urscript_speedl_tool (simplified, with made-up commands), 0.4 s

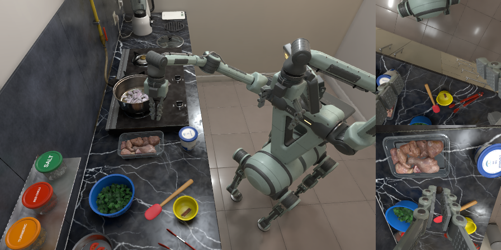R -134 704 687, -10 98 -14, 98 7 -18, 10. L 295 579 558, 0 100 0, 60 0 -80, 116. Camera 1786, 0 74 67, 100 0 0

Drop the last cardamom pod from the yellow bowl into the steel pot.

right: speedl(in_tool([0.194, -0.127, -0.049, 0.11, 0.13, 0.25]), a=5)
right: rq_move(235)
left: speedl(in_tool([0.000, 0.000, 0.000, 0.00, 0.00, 0.00]), a=5)
left: rq_move(0)
